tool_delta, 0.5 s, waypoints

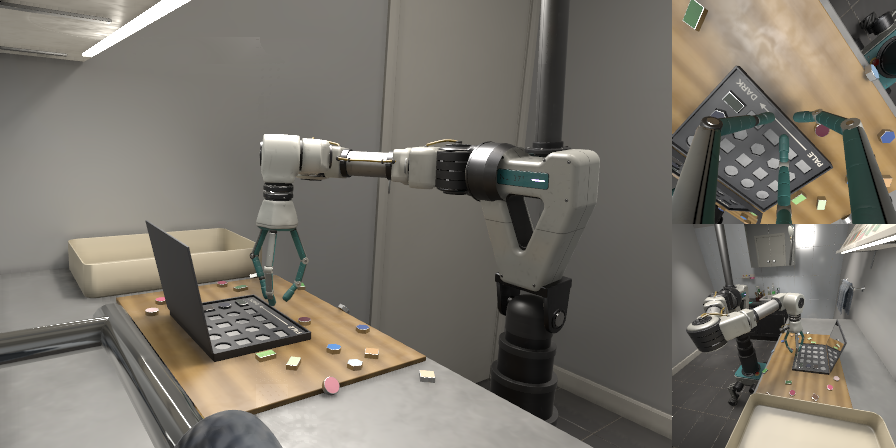R -110 335 973, -1 100 0, 80 0 -60, 31, tips 0 -22 199, 19 11 200, -19 11 199. Base. Camera 1228, 1 18 98, 100 -4 0

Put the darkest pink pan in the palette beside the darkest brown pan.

R513570504499500475499t500500500i500500500m500500500 B500501500
